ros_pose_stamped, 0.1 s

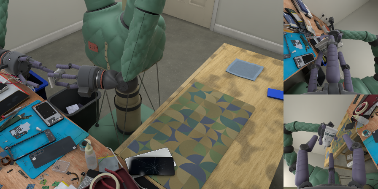R 550 144 250, -23 97 -4, 80 16 -58, 76. L 529 199 261, 50 -87 -3, -8 -8 99, 54. Camera 887 899 790, -57 -51 -64, -66 75 0
right_pose: {position: {x: 0.5501, y: 0.1441, z: 0.2500}, orientation: {x: -0.600, y: -0.403, z: -0.241, w: 0.648}}
right_gripper: {position: 0.0763}
left_pose: {position: {x: 0.5289, y: 0.1991, z: 0.2607}, orientation: {x: 0.702, y: 0.146, z: 0.216, w: 0.662}}
left_gripper: {position: 0.0543}

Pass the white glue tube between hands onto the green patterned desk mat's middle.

right_pose: {position: {x: 0.5443, y: 0.1044, z: 0.2464}, orientation: {x: -0.645, y: -0.431, z: -0.218, w: 0.592}}
right_gripper: {position: 0.1020}
left_pose: {position: {x: 0.4885, y: 0.2516, z: 0.2380}, orientation: {x: 0.757, y: 0.158, z: 0.196, w: 0.602}}
left_gripper: {position: 0.0530}
